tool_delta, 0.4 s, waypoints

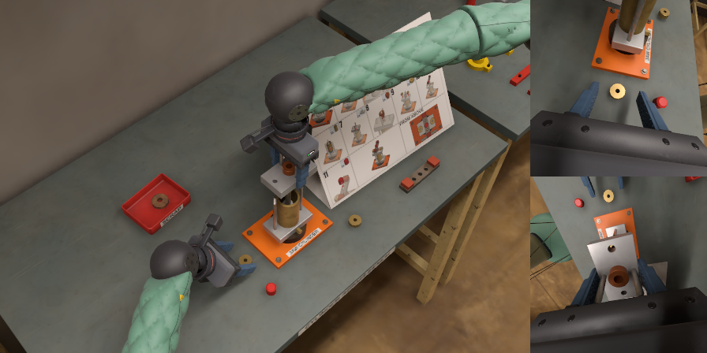R 29 984 771, 0 100 0, -67 0 74, 59. L -77 1155 676, 52 71 48, 68 0 -74, 62. Base. Camera 2060, -1 79 61, 100 2 0

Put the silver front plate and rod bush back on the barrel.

R500500510500500500490 L500500500 B500500500
